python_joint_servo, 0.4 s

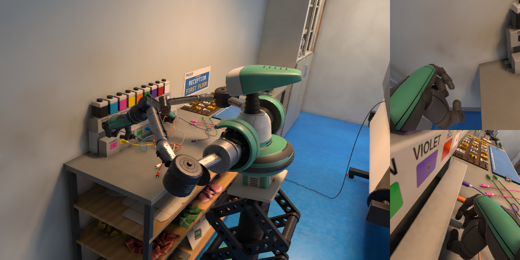R joints 102 29 -104 65 57 -92 137, 677 -288 37, 31 -4 -95, -5 -100 3, 10, tips 16 30 106, 17 66 107, 7 44 65, -10 42 57, -22 40 52. L joints 114 89 -82 128 67 -77 67, 490 339 224, 24 -11 -96, -89 -41 -17, 13, tips 17 -27 107, 17 -67 108, 6 -44 74, -10 -40 66, -21 -39 60. Torso joints 209. Base. Camera -269 1195 756, 40 -83 -39, -88 -47 9
right.servo_j([1.775, 0.505, -1.821, 1.137, 1.002, -1.610, 2.394])
right.gripper.move(0.010)
right.move_thumb(0.016, 0.030, 0.106)
right.move_index(0.017, 0.066, 0.107)
right.move_middle(0.007, 0.044, 0.065)
right.move_ring(-0.010, 0.042, 0.057)
right.move_little(-0.022, 0.040, 0.052)
left.servo_j([1.990, 1.558, -1.431, 2.229, 1.161, -1.338, 1.173])
left.gripper.move(0.013)
left.move_thumb(0.017, -0.027, 0.107)
left.move_index(0.017, -0.067, 0.108)
left.move_middle(0.006, -0.044, 0.074)
left.move_ring(-0.010, -0.040, 0.066)
left.move_little(-0.021, -0.039, 0.060)
torso.move(0.209)
base.move(0.000, 0.000, 0.000)

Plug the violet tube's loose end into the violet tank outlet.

right.servo_j([1.801, 0.553, -1.842, 1.235, 1.017, -1.631, 2.435])
right.gripper.move(0.013)
right.move_thumb(0.018, 0.027, 0.106)
right.move_index(0.017, 0.067, 0.107)
right.move_middle(0.007, 0.044, 0.074)
right.move_ring(-0.010, 0.039, 0.064)
right.move_little(-0.021, 0.040, 0.058)
left.servo_j([1.990, 1.558, -1.431, 2.231, 1.161, -1.338, 1.174])
left.move_thumb(0.017, -0.027, 0.106)
left.move_index(0.017, -0.067, 0.107)
left.move_ring(-0.010, -0.040, 0.065)
left.move_little(-0.021, -0.039, 0.059)
